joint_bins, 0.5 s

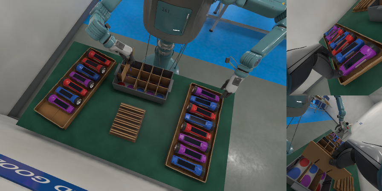R joints 58 33 -32 93 90 -91 -48, 486 -142 985, 0 14 -99, -4 99 14, 0, tips 15 40 124, 21 53 125, 4 53 125. L joints 37 91 -53 118 53 -37 44, 432 421 885, 1 -1 -100, -100 3 -1, 27, tips 15 -18 124, 15 -76 125, 6 -44 74. Torso joints 293. Base. Camera 913 65 1642, -37 -9 -93, -33 94 5

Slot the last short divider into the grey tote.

127 129 129 131 128 128 130 0 128 128 128 128 128 128 128 128 128 127 131 127 130 127 130 130 73 128 128 128 128 128 128 128 128 128 128 130 128 128
